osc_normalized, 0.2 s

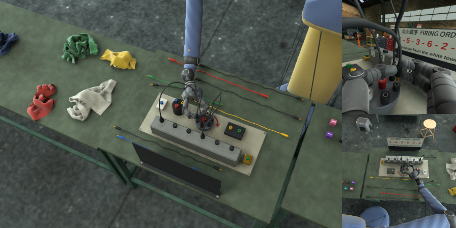R 772 -462 978, 76 64 -6, 64 -76 6, 7, tips 0 -15 158, 15 13 160, -15 14 160. Base. Camera 1499 -18 2623, -36 -31 -88, -50 86 -9

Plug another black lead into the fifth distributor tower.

[-0.011, -0.006, -0.023, 0.001, 0.010, 0.000, 1.00, 0.000, 0.000, 0.000, 0.000, 0.000, 0.000, 0.000, 0.000, 0.000, 0.000, 0.000, 0.000]
